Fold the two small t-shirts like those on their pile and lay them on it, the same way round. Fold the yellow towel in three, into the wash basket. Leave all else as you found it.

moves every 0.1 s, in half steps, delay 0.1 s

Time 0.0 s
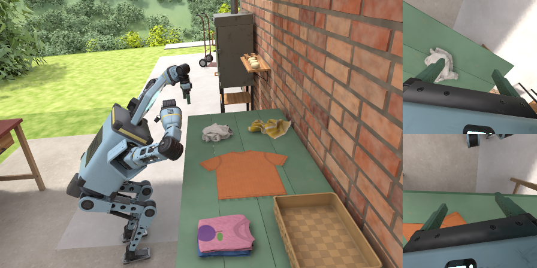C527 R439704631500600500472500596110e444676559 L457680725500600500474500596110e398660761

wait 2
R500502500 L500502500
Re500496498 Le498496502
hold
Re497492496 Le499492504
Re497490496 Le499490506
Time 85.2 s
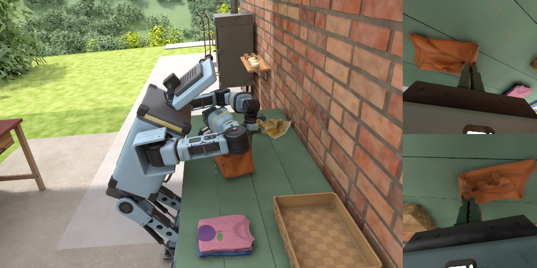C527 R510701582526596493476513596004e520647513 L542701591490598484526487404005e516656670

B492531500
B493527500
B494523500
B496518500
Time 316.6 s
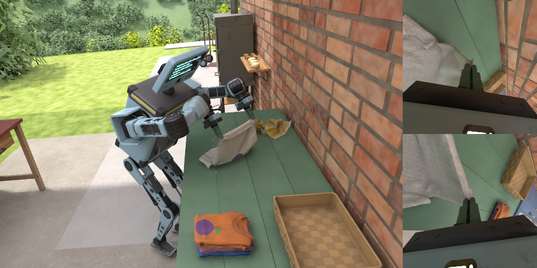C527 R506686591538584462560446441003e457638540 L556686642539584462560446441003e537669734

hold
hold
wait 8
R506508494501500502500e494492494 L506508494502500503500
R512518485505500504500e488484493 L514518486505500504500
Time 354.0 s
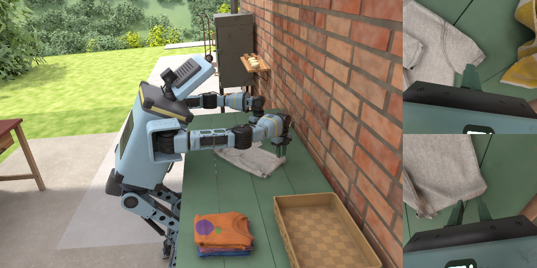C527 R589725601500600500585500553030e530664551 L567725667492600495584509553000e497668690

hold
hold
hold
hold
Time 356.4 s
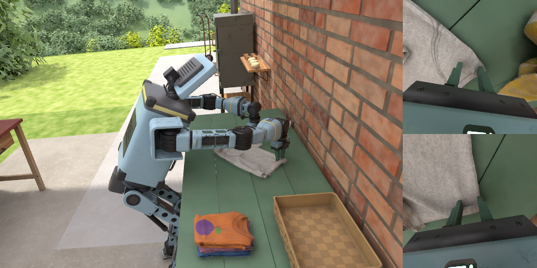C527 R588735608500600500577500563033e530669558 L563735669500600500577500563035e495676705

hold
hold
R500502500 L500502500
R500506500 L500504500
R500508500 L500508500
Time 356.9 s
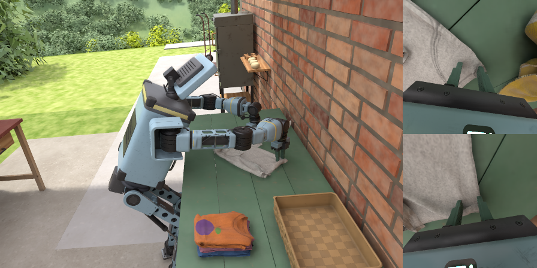C527 R588736608500600500577500563033e530669557 L563736669500600500577500563035e494676704

R500508500 L500508500
R500510500 L500508500
R498510500 L502508500
L502508500
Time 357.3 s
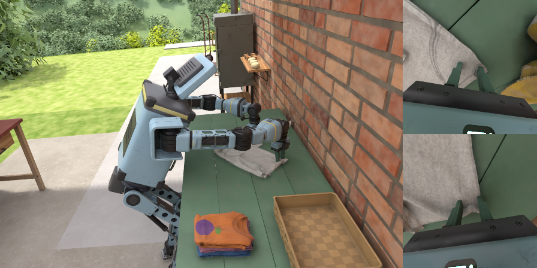C527 R588736608501600500577499563033e530670558 L563737669500600500577500563035e494677704

L500510500
R500510500
hold
R498510500500500502495 L500508500500500500495
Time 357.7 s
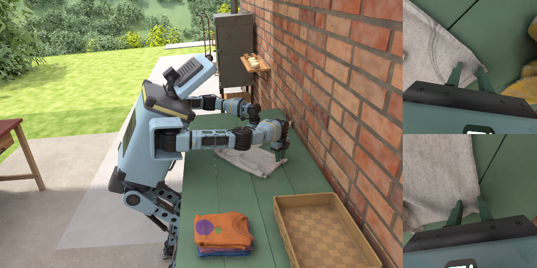C527 R588737608501600500577499563033e530670558 L563738669500600500577500563035e494677704

R498510498
R497510497500500502494 L498510500502500500495
L496510499
R497508497500500502497 L497508497500500502496
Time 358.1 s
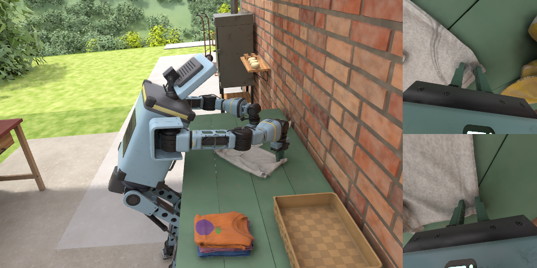C527 R588737608501600500577499563023e530670557 L563738669501600500577499563025e494677704

R495508495 L497508497
R497510495500500502495 L497508497500500502495
R497510495 L495510497
R497510497500500500495 L496508499500500500495
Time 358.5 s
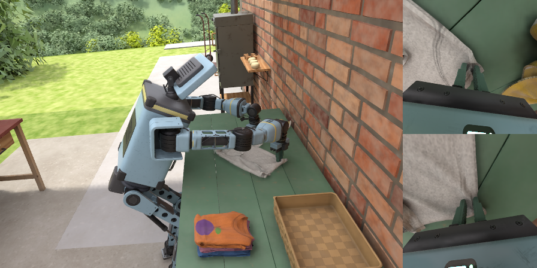C527 R587737607500600500577500563016e530670556 L562738668500600500577500563017e494677704

R497510497 L496508499
R497510497500502502497 L496510499500500502497
R497510495 L497510497
R497510495500500500497 L497510497500500502497
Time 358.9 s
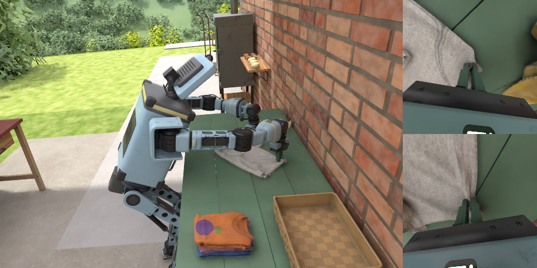C527 R587737607500600500578500563007e530670555 L562738668501600500577500563008e494677705

L495508497
R497510497
R495510495500500502500 L496510499
L496510499
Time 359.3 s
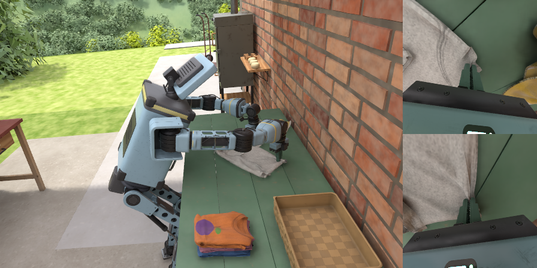C527 R586737606501600500577499563004e531670554 L561738667501600500577500563003e494677705

R497510495500500502490
hold
R498510498
L496508499
hold
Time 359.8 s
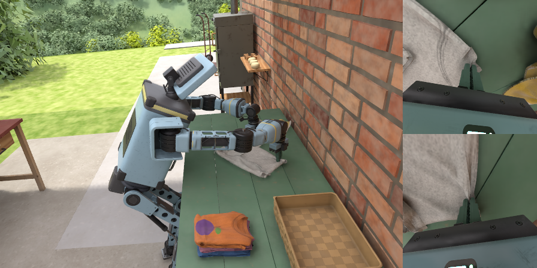C527 R586737606501600500577499564003e531670553 L561738667501600500577500563003e494677705

L498510500
hold
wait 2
R498502498500502500500 L495496497502500500500
R497494497502502498500 L491482494505502497500
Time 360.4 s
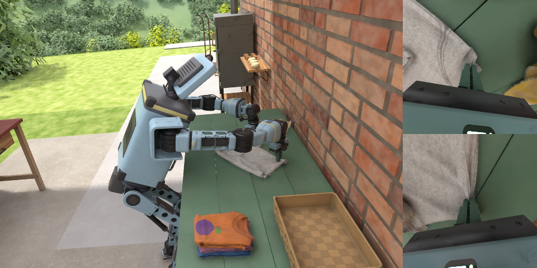C527 R586737606501600500577499563003e531670553 L561737667501600500577500563003e494678705

R497486495505500495500 L488466491505502495500
R495478495506500493500 L483456486508500493500
R495478495508500493500 L479454483508500492500
R495480495508500493500 L478460481508500492500
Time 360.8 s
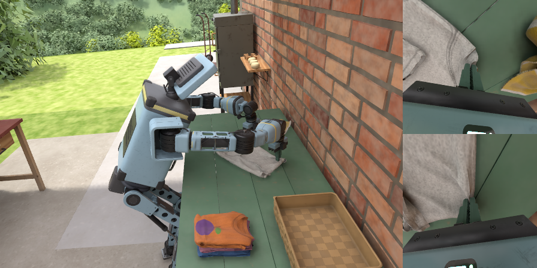C527 R585733605505600504577494563003e531668547 L558730665505600505578493563003e493675708

R495482495506500491500 L476462480506500493500
R493482494506500491500 L472464478506500493500
R491484494508500493500 L469468475508500492500
R492486492508500493500 L467472472508500492500
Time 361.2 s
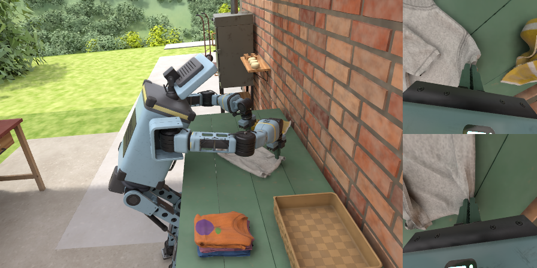C527 R584729604511599509577486563003e531667539 L552722660511599509577485562003e492672710

R492488492508500492500 L465476472506500493500e502484502
R492488492506500491500 L465480472506500493500
R492490492506500491500 L464486470508500492500
R489494494508500492500 L462492469508500492500
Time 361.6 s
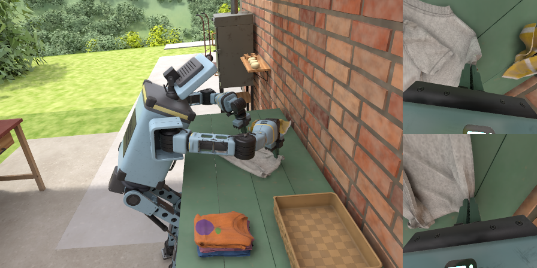C527 R582727602516598513576479562003e530666531 L545717655517598514576478561003e493669711

R490500492508500492500 L460500469508500492500
R490502492508500492500 L460504469508500492500
R490504492508500490500 L462508467506500491500e510490484
R490504492508500490500 L462510467506500491500e512474482
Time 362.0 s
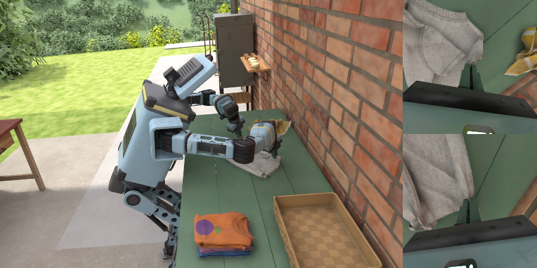C527 R579726600523595520574470560003e528666524 L536717647524595520574469560003e494669708

R490508492508500492500 L464516470508500492500e513474480
R492510492508500492500 L465524472508500492500e514480474
R493514492506500489500 L469532475508500492500e512498472
R493516494506500489500 L472534478508500492500e510514472
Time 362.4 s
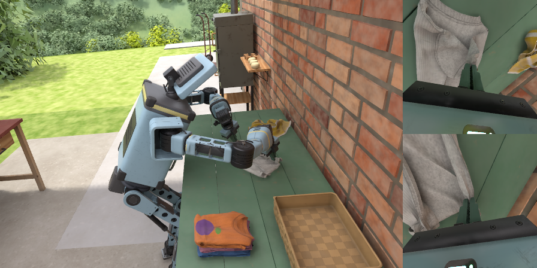C527 R577728599530592525572461558003e526668518 L528721641531592526571460558003e497664704

R493518496508500490500 L476538480508500492500e510518472
R493520496508500492500 L479540483506500491500e511508470
R495518495506500493500 L485534486506500493500e510498474
R498510498505500495500 L490524492505500495500e507494479
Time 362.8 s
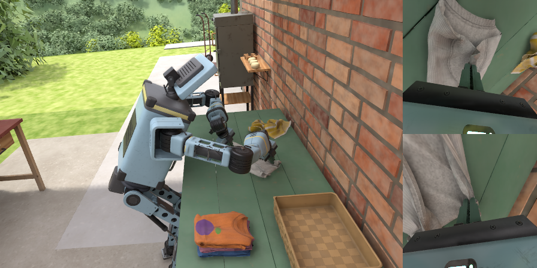C527 R576732598536588530569453555003e523671513 L523729637537588530569452555003e499667697

R498506500 L495516497503500497500e503498486
hold
hold
hold
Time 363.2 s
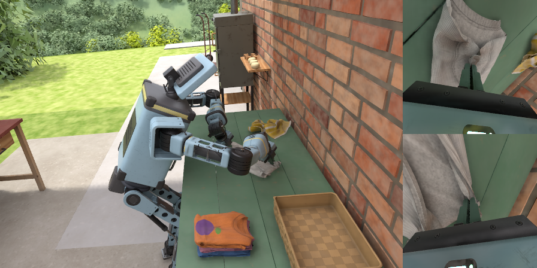C527 R576733597538587531568451555003e522672511 L522732636538587532567450554003e500666694

hold
R500500500497500503510 L500500500497500503504
R498500498492500507508 L498500498492500508508
R497500497489500512500 L497500495487500513500
R497498497486500515505 L495500495484500517505
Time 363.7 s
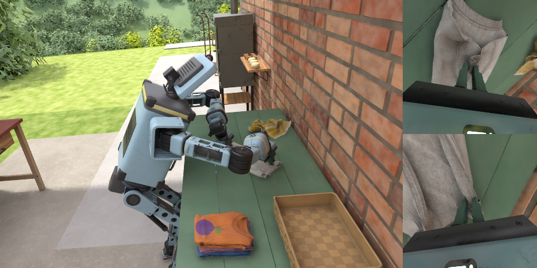C527 R575733597535590528570455556011e523671513 L522732635535589529570455556011e500667695

R495498497486500517500 L495500495484500519500
R493500494484500519504 L493500494484500519504
R491502494484500519500 L492502492486500519500
R492500492486500519503 L492502492486500519503
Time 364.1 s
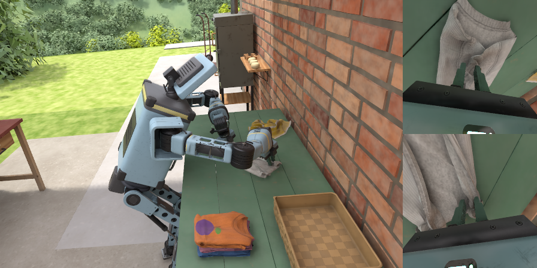C527 R574733596522596517574472561020e526669518 L520732634522596517575472561020e498668700

R492502492486500519500 L490502492484500519500
R492502492484500519503 L488502491484500519503
R490502492484500519500 L486502491484500519500
R488500491486500519500 L485500486486500519500
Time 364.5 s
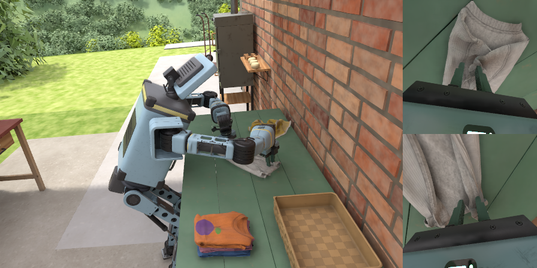C527 R572733594508599506577490563026e528668525 L518732632508600506577490563026e496671704

R486500489486500517500 L479500483486500517500
R485498486486500517500 L474500480486500517500
R483498486486500517500 L472500479486500517500e497508505
R483498486486500515500 L474498480486500515500
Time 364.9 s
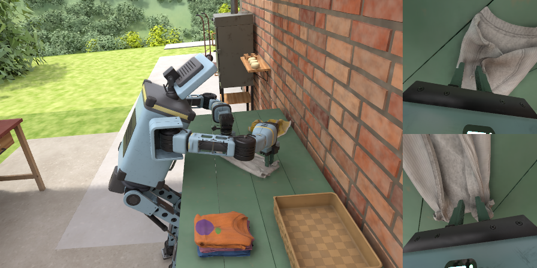C527 R569733592494600496577507563026e529667530 L513732629494600495577508563026e494674705

R486496489487500513500 L481496484489500514500
R490492492492500510500 L487496485492500510500
R493490494497500503500 L494492489497500503500
R495484495503500497500 L498486491503500497500
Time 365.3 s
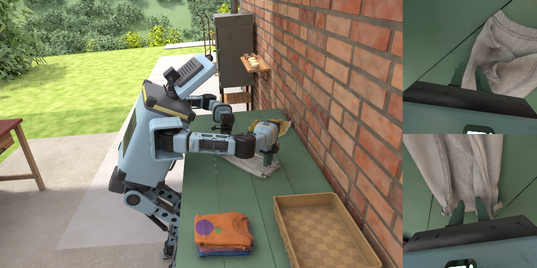C527 R566732590486598488576518562026e530666534 L509731625485598488576519562026e494676706

R495476495506500493500 L500478492506500493500
R495470497506500493500 L501472494506500493500
R496466499506500493500e498476481 L501466496506500493500
R498464500505500495500 L501464496506500493500
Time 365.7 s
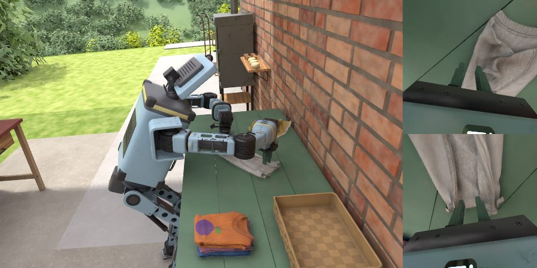C527 R565726589490599492577513563026e530664529 L509726624490599491577514563026e495673704

R500468500505500495500 L500468498
R500478498 L500478498503500497500
R500488500 L500488500
R500496500
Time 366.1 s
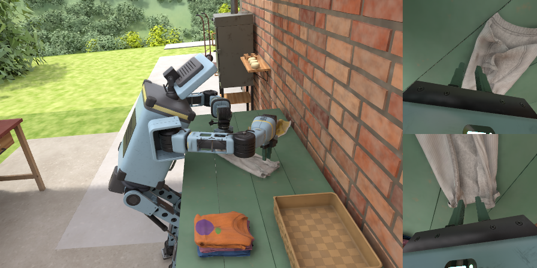C527 R565720589493600494577509563026e529660526 L509720623493600494577509563026e497668702

hold
hold
R507498508500500498497 L513500505502500498497
R513496517503502497492 L526498512503500497492
R521496527505500495500 L541498519503500497500
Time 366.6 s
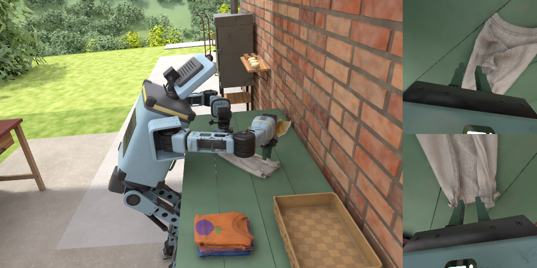C527 R565720589493600494577509563026e529660526 L510720623493600494577509563025e497668702

R528498533506500493495 L550498525505500495495
R532498534506500493500 L553498528506500493500
R534500534506500493496 L551498530506500493496
R535504534 L552504532
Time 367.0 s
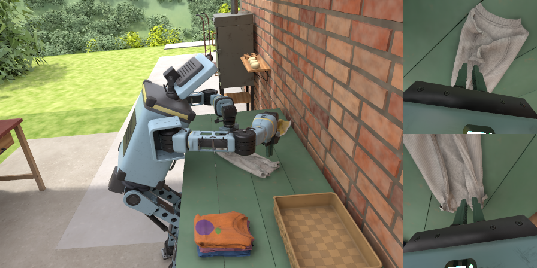C527 R571719596498600498578503563013e530660532 L520719628497600498578503563013e497666703

R539508535 L552510536502500498500e495496511
R543518536500500498500 L549520537e495498511
R542528534500500498492 L543528536500500498492
R528538521 L529538525
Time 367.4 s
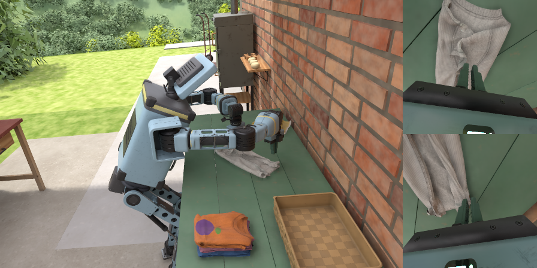C527 R578720602500600500578500563008e532661543 L530721635499600500578501563008e496666705

R514544509 L513542513
R504542501 L503540503
R495534497 L498532498
R490518492 L492518492
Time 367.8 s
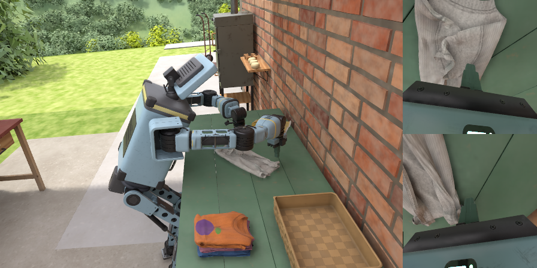C527 R583730606500600500578500563000e531666550 L535730640500600500578500563000e495670706

R484506488 L486506489
R479502483 L479500483
R474502478 L472502478
R474502478502500498500 L471502475502500498500
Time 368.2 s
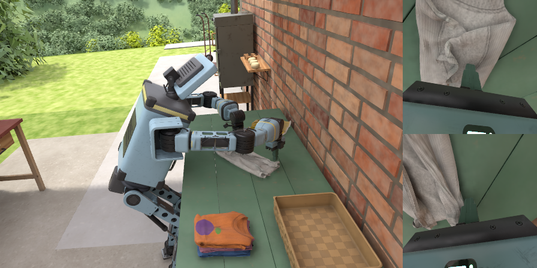C527 R581732605501600500578500563000e531667545 L533732638500600500578500563000e495672705

R476500480503500497500 L471500475503500497500
R477500483505500495500 L471498475503500495500
R477500483506500493500 L470500477506500493500
R477500483505500495500 L470500477506500493500e508494483
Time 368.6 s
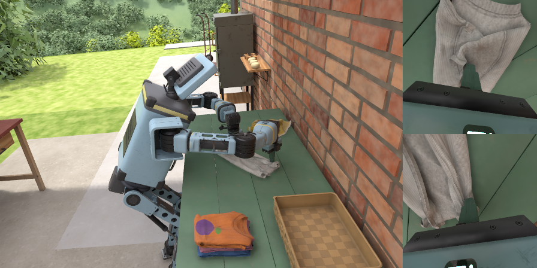C527 R575732600503600502577496563000e530667535 L526732632502600502578497563000e496672703

R479500483505500495500 L469500475506500493500e508494481
R478502481505500495500 L469498475505500495500e509496477
R474502480503500495500 L469500475505500497500e509498477
R474502480503500495500 L469500475503500495500
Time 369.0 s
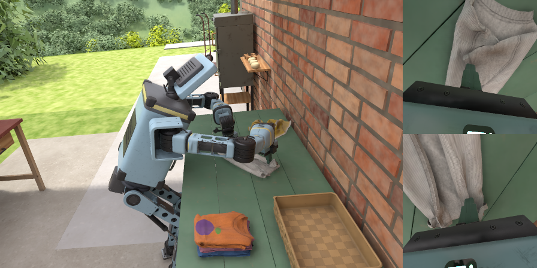C527 R571732596507600506577491563000e528667525 L520732627507600506577491563000e498671699

R476500480503500497500 L470500477503500495500
R483498484 L478496481
R488492489 L485492486500500502500
R491480494499500504500 L488482489497500503500
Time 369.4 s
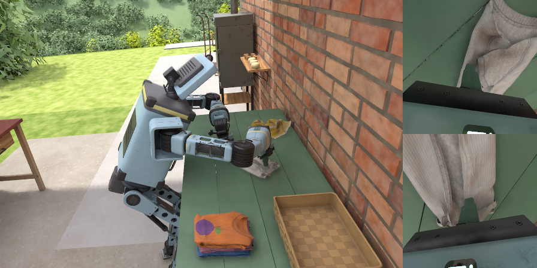C527 R565733591511599508577487562000e526667518 L513732622510599508577487563000e499671694

R491470494497500505500 L488472491497500505500
R493460494495500505500e502472500 L490462492497500505500
R495454497 L493456494497500505500
R496458499497500503500 L497462497497500503500
